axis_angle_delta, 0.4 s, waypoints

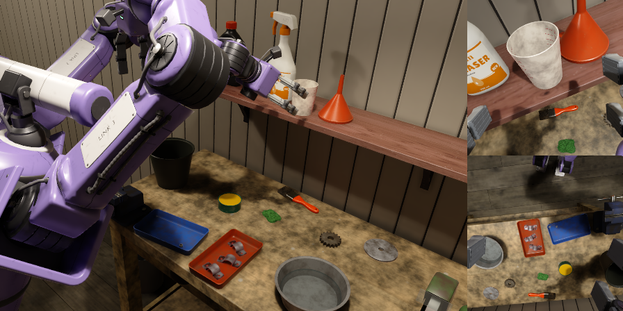R 338 -5 586, 0 0 -100, 0 100 0, 128. L 772 55 465, 81 14 -57, 13 -99 -6, 128. Camera 46 -829 881, 47 74 -48, 85 -52 4

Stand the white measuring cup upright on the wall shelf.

done
